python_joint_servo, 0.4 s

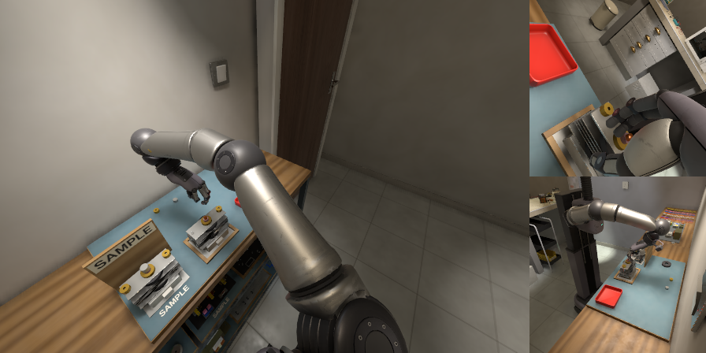R joints 115 13 40 50 135 114 -4, 527 -177 151, 0 0 -100, -91 -40 0, 29, tips 13 19 105, 20 60 105, 5 60 105, -8 34 56. Torso joints 763. Base. Camera 113 -58 583, 54 -51 -67, -69 -73 0
arm.servo_j([2.006, 0.235, 0.697, 0.875, 2.356, 1.986, -0.076])
arm.gripper.move(0.029)
arm.move_thumb(0.013, 0.019, 0.105)
arm.move_index(0.020, 0.060, 0.105)
arm.move_middle(0.005, 0.060, 0.105)
arm.move_ring(-0.008, 0.034, 0.056)
torso.move(0.763)
base.move(0.000, 0.000, 0.000)

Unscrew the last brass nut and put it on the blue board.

arm.servo_j([2.040, 0.450, 0.701, 0.942, 2.711, 1.864, 0.701])
arm.gripper.move(0.028)
arm.move_ring(-0.008, 0.034, 0.055)
